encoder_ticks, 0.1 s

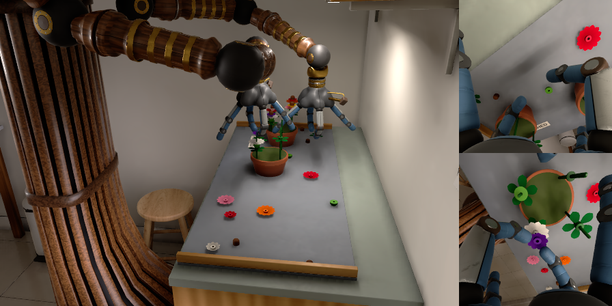R joints 14 78 -98 109 -104 87 -19, 521 105 1009, 0 0 -100, 42 -91 0, 27, tips 0 -23 163, 131 0 169, 0 24 163, -131 0 169. L joints 43 86 -108 91 -95 72 -30, 723 249 958, 0 0 -100, 18 -98 0, 57, tips 0 38 169, 144 0 159, 0 -38 169, -145 0 157. Torso joints 447. Base. Camera 631 -1174 1511, -15 90 -41, 99 15 -3
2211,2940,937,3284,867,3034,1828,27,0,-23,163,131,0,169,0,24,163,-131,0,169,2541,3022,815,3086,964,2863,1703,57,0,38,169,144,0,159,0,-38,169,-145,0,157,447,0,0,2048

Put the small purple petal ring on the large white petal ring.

2212,2939,935,3289,865,3034,1831,12,0,-20,161,131,0,169,0,19,161,-131,0,169,2541,3022,815,3086,964,2863,1703,57,0,38,168,146,0,157,0,-39,170,-146,0,157,447,0,0,2048
